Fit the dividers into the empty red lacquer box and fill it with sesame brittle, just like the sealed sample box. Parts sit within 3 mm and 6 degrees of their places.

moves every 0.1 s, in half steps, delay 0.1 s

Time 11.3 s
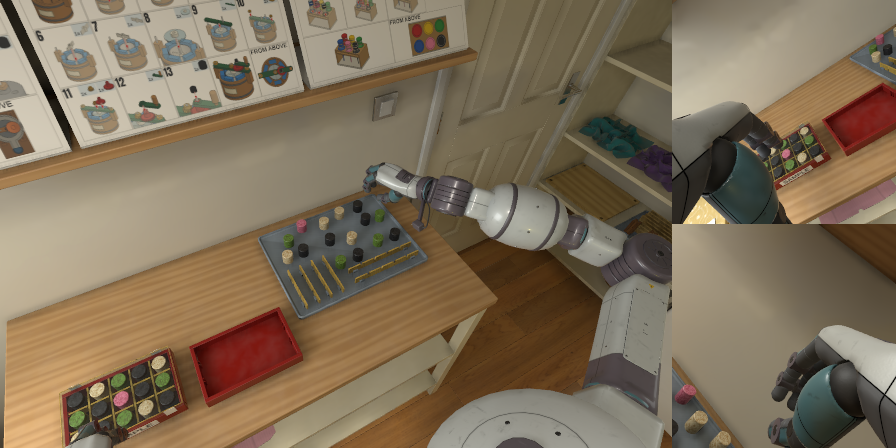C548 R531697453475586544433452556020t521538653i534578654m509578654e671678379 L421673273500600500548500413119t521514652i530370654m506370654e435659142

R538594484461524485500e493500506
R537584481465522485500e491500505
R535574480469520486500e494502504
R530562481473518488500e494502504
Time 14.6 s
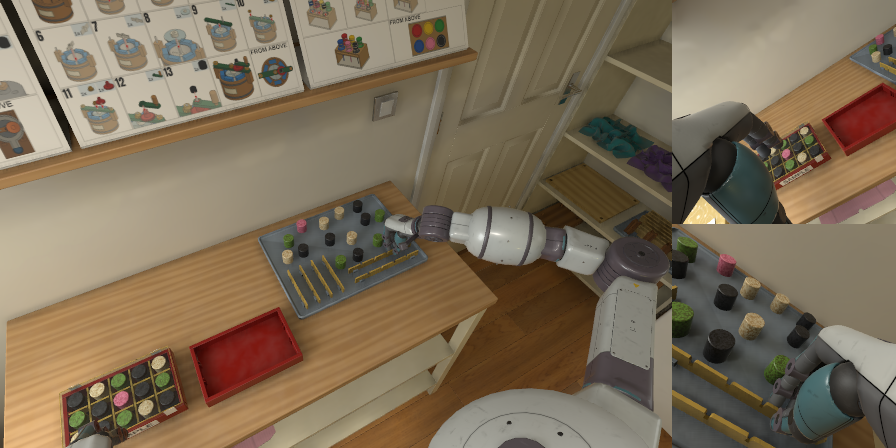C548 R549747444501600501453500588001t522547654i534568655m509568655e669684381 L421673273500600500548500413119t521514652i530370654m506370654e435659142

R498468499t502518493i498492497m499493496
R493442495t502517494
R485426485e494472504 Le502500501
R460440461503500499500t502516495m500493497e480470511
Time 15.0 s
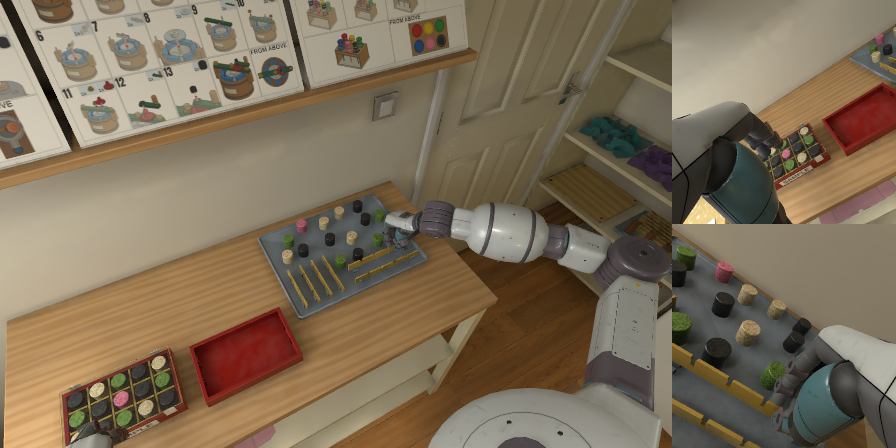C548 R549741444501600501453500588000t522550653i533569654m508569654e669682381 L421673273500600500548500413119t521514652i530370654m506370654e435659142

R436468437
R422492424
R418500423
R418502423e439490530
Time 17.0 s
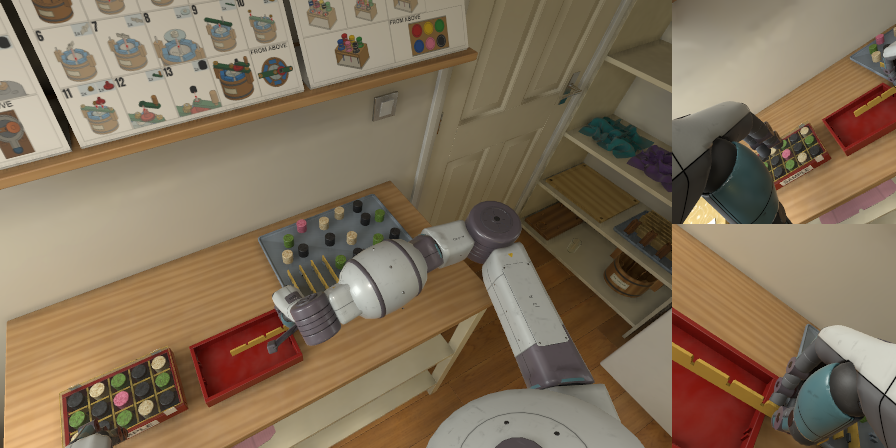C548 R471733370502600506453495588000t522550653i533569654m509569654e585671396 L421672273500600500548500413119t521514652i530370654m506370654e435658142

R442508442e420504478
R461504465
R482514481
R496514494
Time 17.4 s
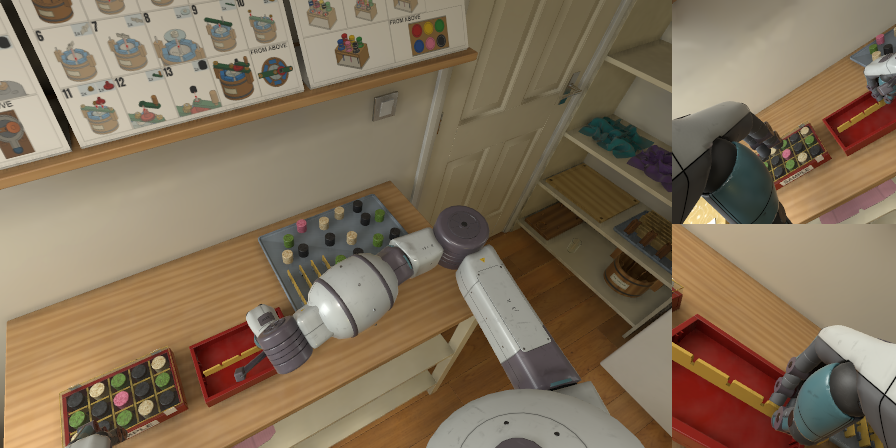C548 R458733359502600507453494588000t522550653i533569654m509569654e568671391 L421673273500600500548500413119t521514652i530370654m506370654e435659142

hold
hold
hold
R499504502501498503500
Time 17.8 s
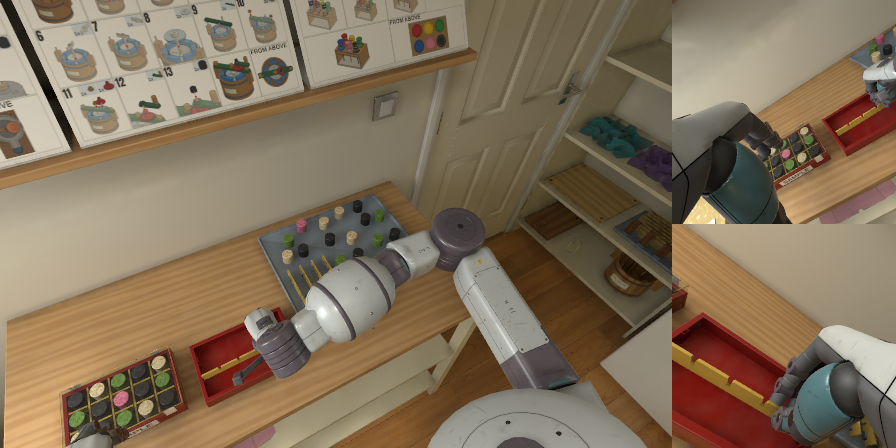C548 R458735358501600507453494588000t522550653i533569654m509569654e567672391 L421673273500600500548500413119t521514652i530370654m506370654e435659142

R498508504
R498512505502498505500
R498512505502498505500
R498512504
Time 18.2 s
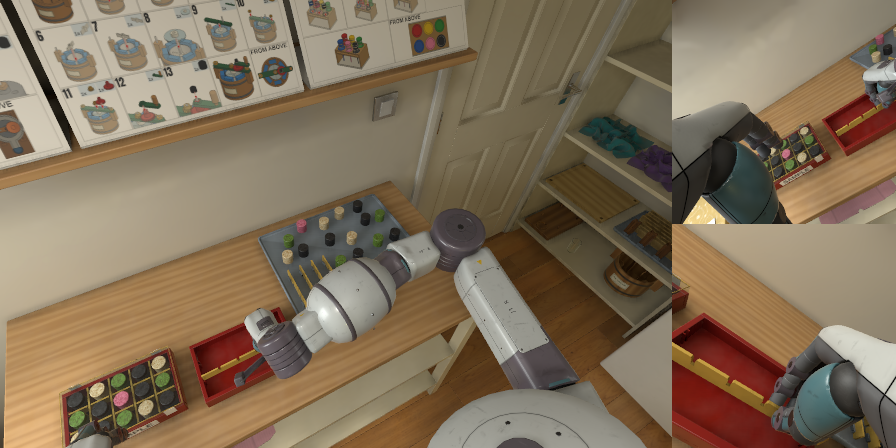C548 R457736358499600508452492588000t522550653i533569654m509569654e568673391 L421673273500600500548500413119t521514652i530370654m506370654e435659142

R499510502
R500510500
R500508500
hold
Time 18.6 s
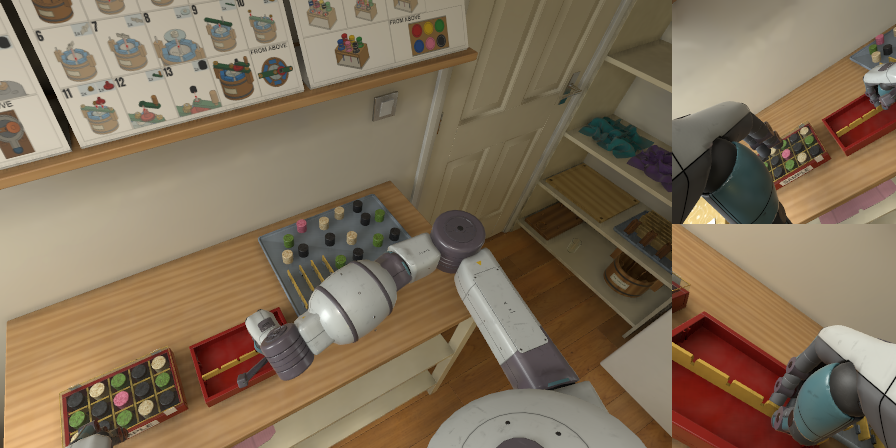C548 R457739359498600509452491587000t522550653i533569654m509569654e568675392 L421673273500600500548500413119t521514652i530370654m506370654e435659142

R500502500
hold
hold
R496502498
R495504496
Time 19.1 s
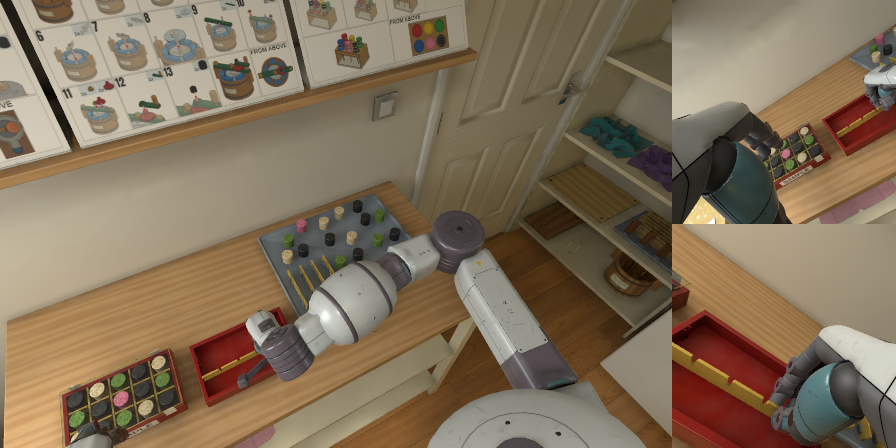C548 R457739359498600509452491587000t522550653i533569654m509569654e568675392 L421673273500600500548500413119t521514652i530370654m506370654e435659142

R497506497499500502500
R500506500
R500510500498500504500
R500510500e504502502
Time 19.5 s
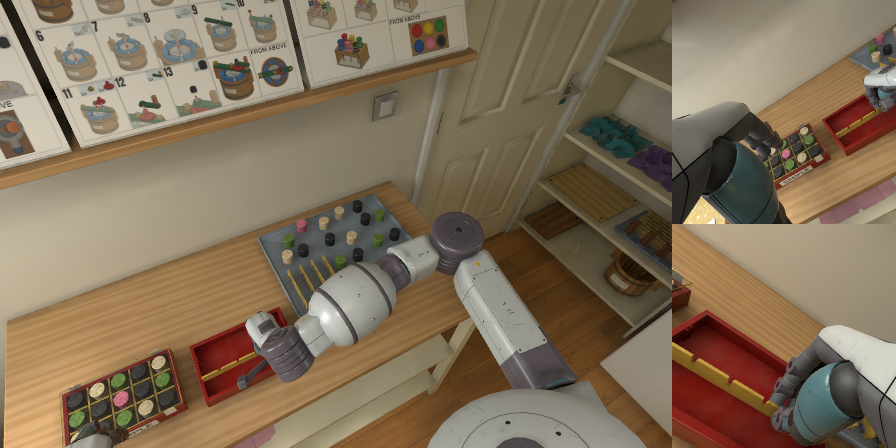C548 R457741359497600508452491587000t521550653i533569654m509569654e568676392 L421673273500600500548500413119t521514652i530370654m506370654e435659142

R500508500499500502500
hold
hold
hold
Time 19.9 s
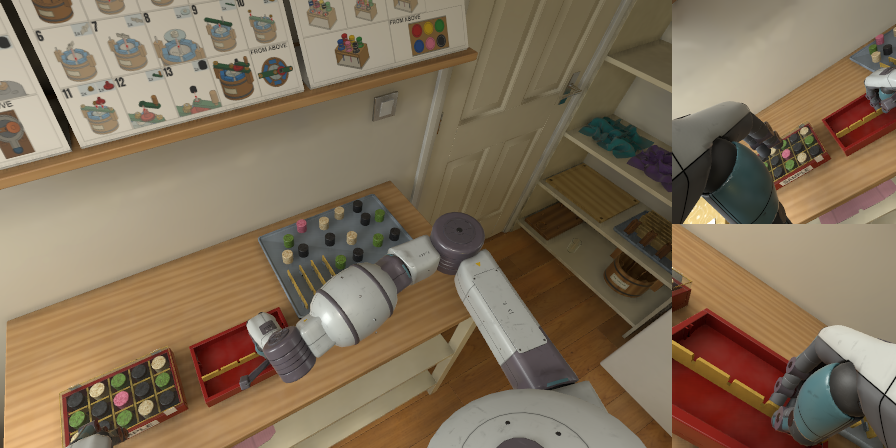C548 R457742359496600508452491587000t521550653i533569654m509569654e569677392 L421673273500600500548500413119t521514652i530370654m506370654e435659142

R498508499
R498518499501500498500
R498522499
R498518499503500499500
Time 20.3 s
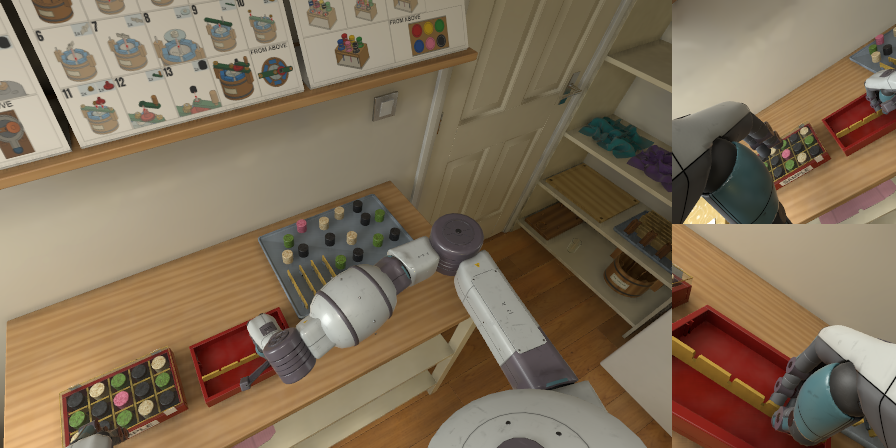C548 R457744359496600508452491587000t521550653i533569654m509569654e569678392 L421673273500600500548500413119t521514652i530370654m506370654e435659142

R500512500
hold
hold
R500502500
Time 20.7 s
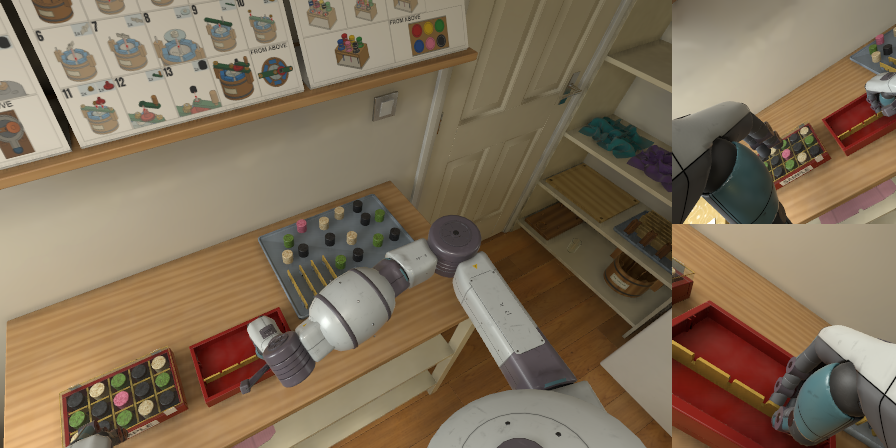C548 R457746359496600509452490587000t521550653i533569654m509569654e568679392 L421673273500600500548500413119t521514652i530370654m506370654e435659142

Rt501511496i499494498m499494498
Rt500504499i500498499m500498499
Rt500499500i500501500m500501500
hold
Rt500499500i500501500m500501500
R500498500i500501500m500501500
R500492500t500497500i500503500m500503500
R500480500t500491500i500507500m500507500
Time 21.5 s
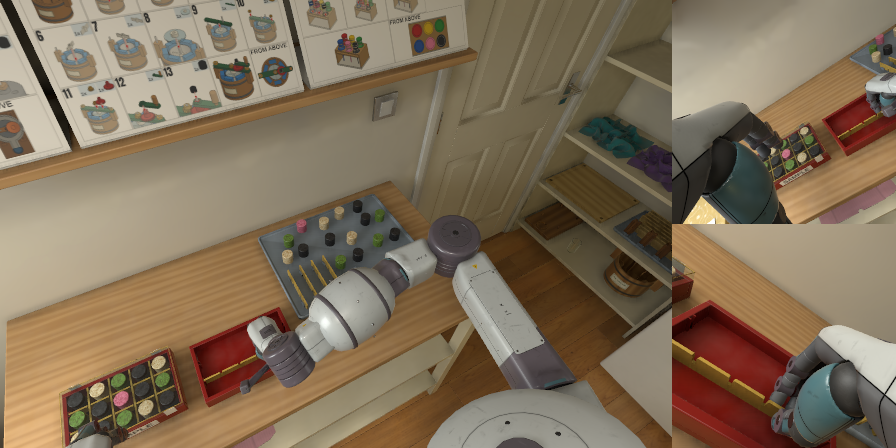C548 R457746359497600509452490587003t521547653i533571655m509571654e568679392 L421673273500600500548500413119t521514652i530370654m506370654e435659142

R503466503498500499500t500490500i500507500m500508500e506478501
R512446512m500505500e519462502
R528436525498500499500t500497500i500502500
R552452545498500499500
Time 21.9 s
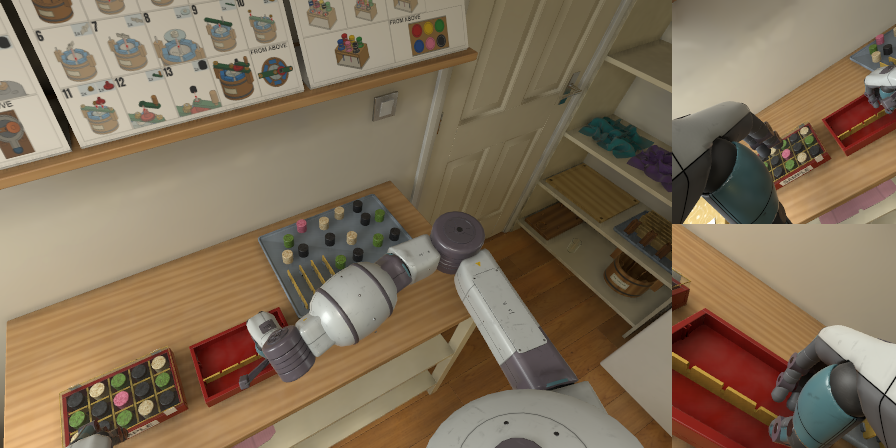C548 R457740359497600508452491587019t521538653i533578655m509578654e570675392 L421673273500600500548500413119t521514652i530370654m506370654e435659142

R576482561e595492522
R586498573496502498500e610498522
R586500573e616498518
R584500572
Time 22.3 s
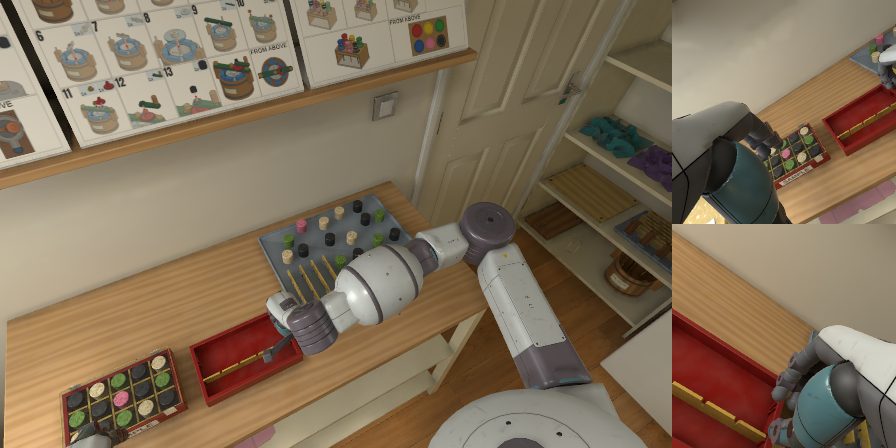C548 R471733370497600507453492588020t521538653i533578655m509578654e588671396 L421673273500600500548500413119t521514652i530370654m506370654e435659142

R584498572499500497500
R587502571497500497500e613506501
R586500573e613502495
R586498573498500499500e610504489
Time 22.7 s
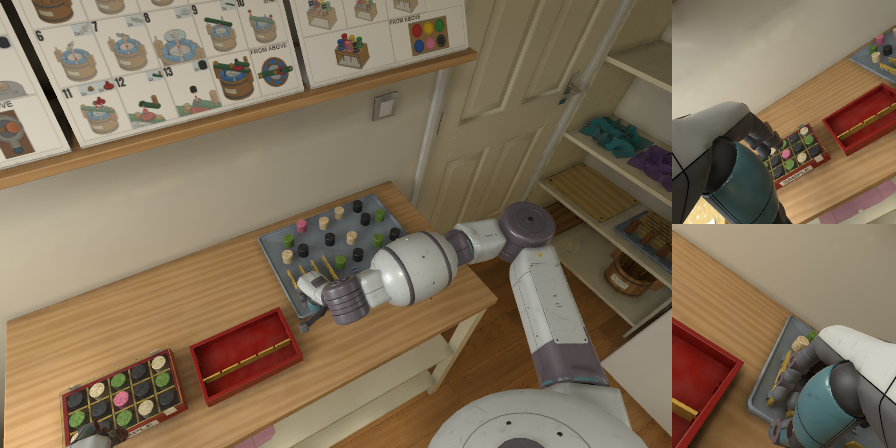C548 R489733385499600505453495588020t521538653i533578655m509578654e611673398 L421673273500600500548500413119t521514652i530370654m506370654e435659142

R584496572498500499500e611506485
R584500572e605506480
R584500572496500498500
R586500573
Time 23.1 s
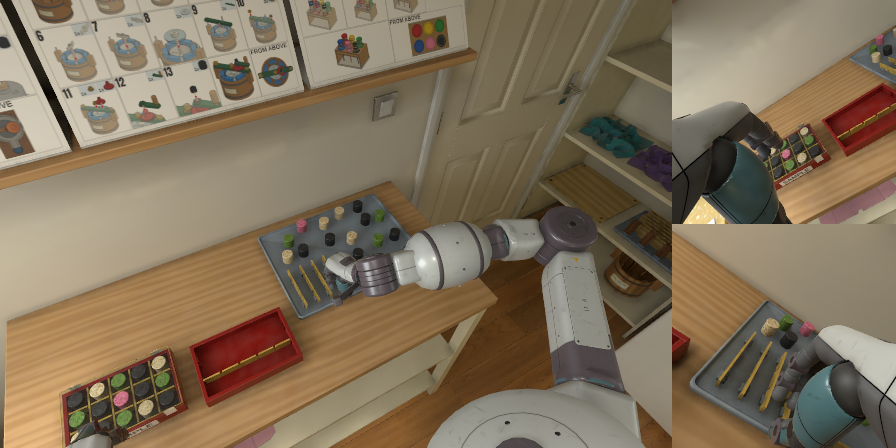C548 R506733399499600504453496588020t521538653i533578655m509578654e634674395 L421673273500600500548500413119t521514652i530370654m506370654e435659142

R586502573e592512470
R586500573499502497500e583506469
R584498572e580508467
R584498572498500499500e574506465
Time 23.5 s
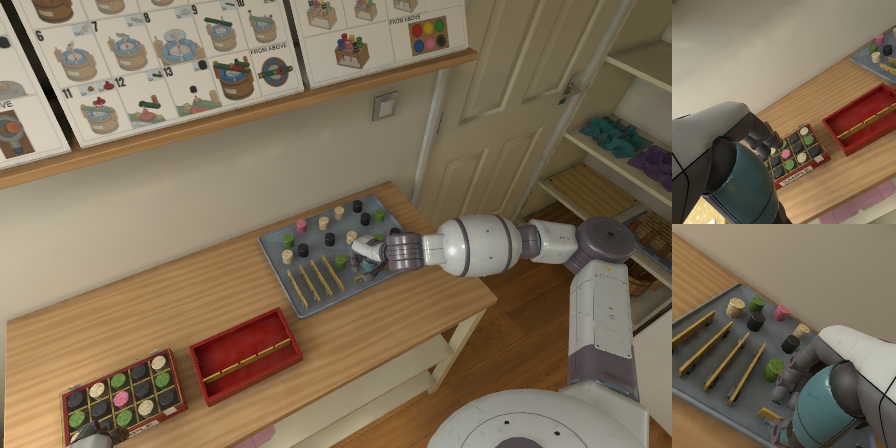C548 R524733414500600502453498588020t521538653i533578655m509578654e653676389 L421673273500600500548500413119t521514652i530370654m506370654e435660142

R581506568498500499500e567508466
R567522556
R547542538
R523542521
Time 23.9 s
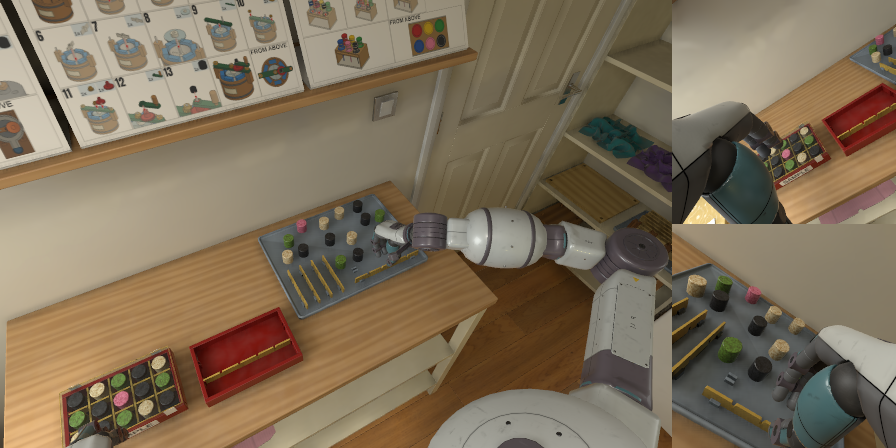C548 R541735427501600501453500588020t521538653i533578655m509578654e667678382 L421673273500600500548500413119t521514652i530370654m506370654e435659142

R506530507
R500514500
R498504499500500500500
hold
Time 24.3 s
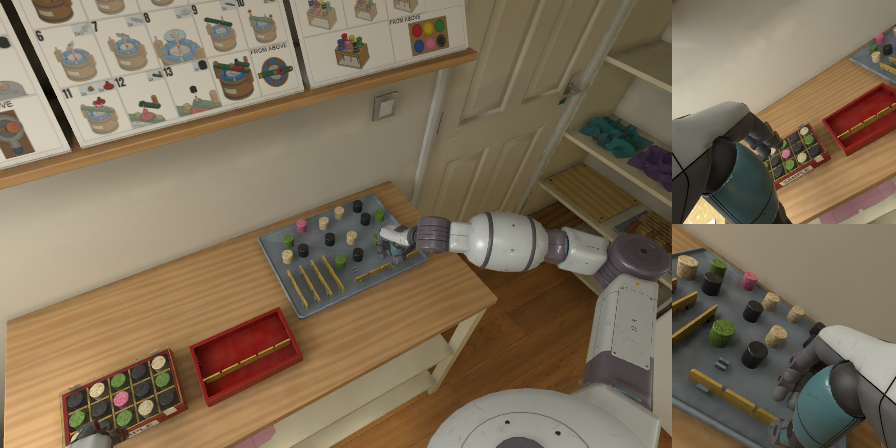C548 R544741430501600501453500588020t521538653i533578655m509578654e669681381 L421673273500600500548500413119t521514652i530370654m506370654e435659142

hold
R499514502t500502500i500499500m500499500
R497526501t500506500i500495500m500496500
R498530499
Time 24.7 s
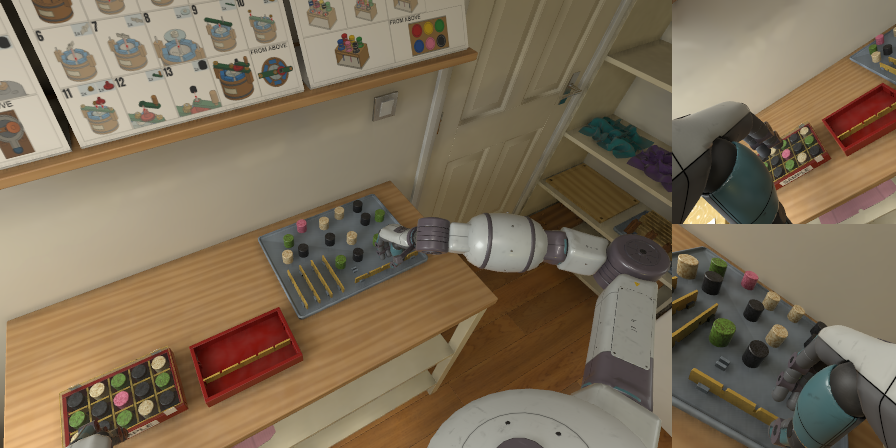C548 R543743430501600501453500588019t521539653i533578655m509578654e669682381 L421673273500600500548500413119t521514652i530370654m506370654e435659142

R498522499t500505500i500495500m500495500
R500512500t500505500i500495500m500495500
Rt500504500i500495500m500495500
Rt500504500i500495500m500495500
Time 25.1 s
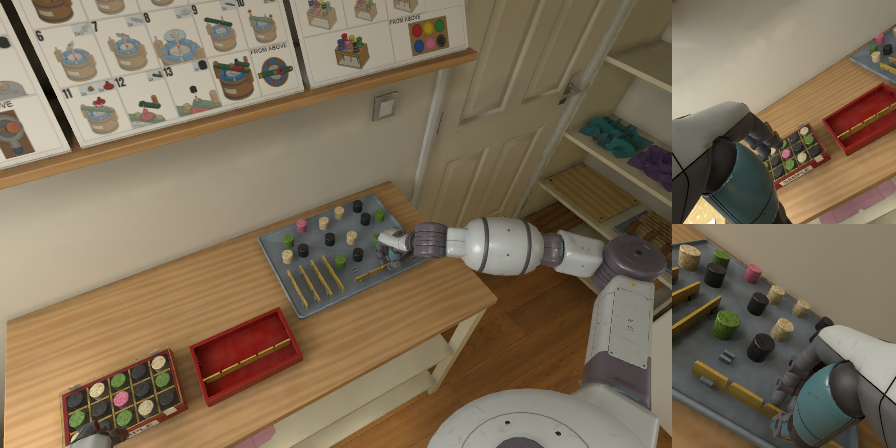C548 R543747430501600500453500588006t521545653i533572655m509572654e668684382 L421673273500600500548500413119t521514652i530370654m506370654e435659142

Rt500505500i500495500m500495500
Rt501500500m500495500
R500498500t501504498i500498499m499499499
R500486500t501511496i499496498m499497498e503488499
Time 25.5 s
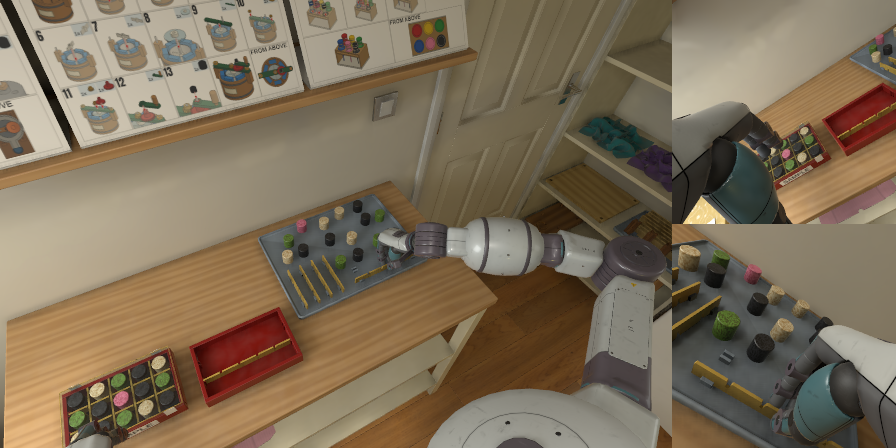C548 R543747430501600501453500588001t521546654i534568655m510567655e668684382 L421673273500600500548500413119t521514652i530370654m506370654e435659142

R498468499t502519493i498494497m499495496e503482499
R490438493t502518494i498492497m499493497e495474502
R477422483m499493496e483470508
R445438465503500499500i499491497e453472523
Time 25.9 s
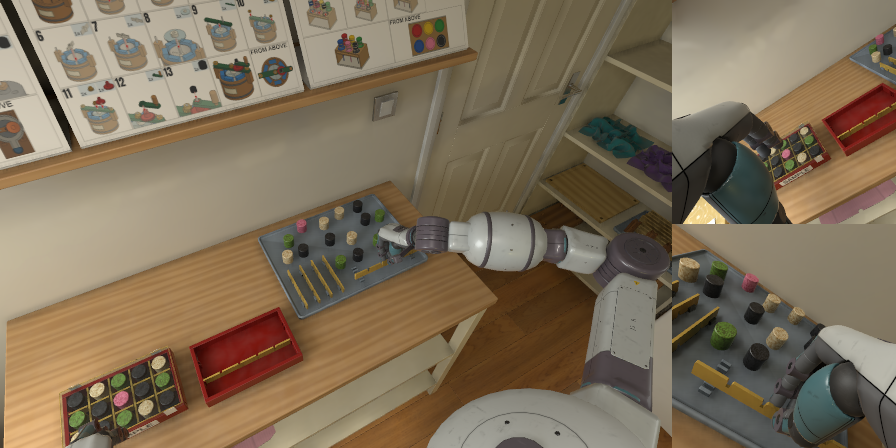C548 R542738429501600501453500588000t521549653i533568655m509568654e668681382 L421673273500600500548500413119t521514652i530370654m506370654e435659142

R417476446e432480536
R399496436503500499500e412490542
R398502434e408492541
R400500434e399486537
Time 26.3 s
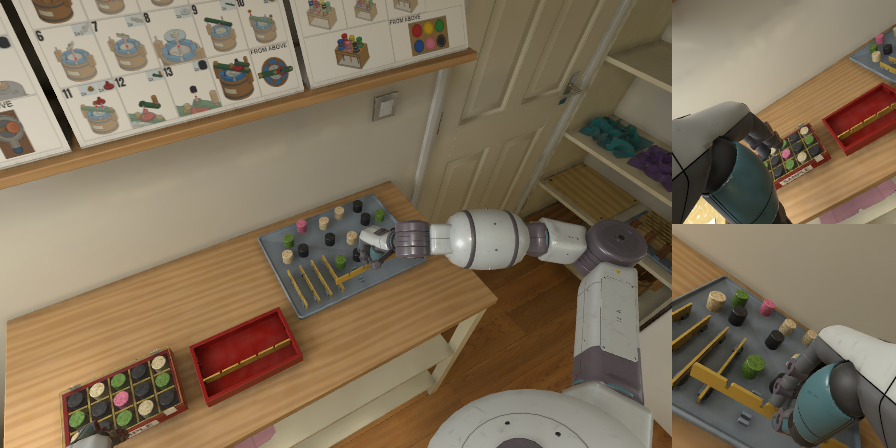C548 R525733419501600502453499588000t521549653i534567655m508568654e656676388 L421673273500600500548500413119t521514652i530370654m506370654e435659142

R402500435502500501500e394484532
R400500434e391488529
R401504433503500499500e388494525
R400500434e386494520
